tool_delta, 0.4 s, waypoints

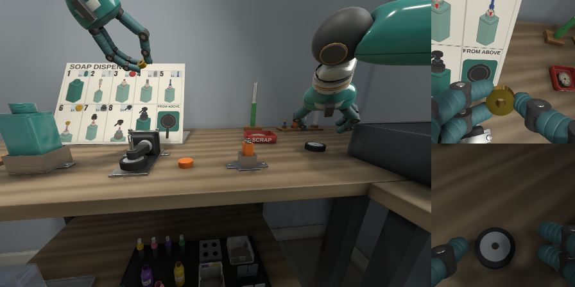R 285 73 408, 42 67 61, 88 -13 -47, 62, tips 0 -40 145, 12 39 146, -12 39 146. L -181 -85 413, 37 68 64, 92 -34 -17, 16, tips 0 16 145, 12 -16 146, -12 -16 146. Base. Head 24 17. Camera 146, 0 29 96, 100 0 0

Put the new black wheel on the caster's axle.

R474488548499500499501t500500500i500500500m500500500 L500500500500500500486t500483493i500512496m500516493 B500500500
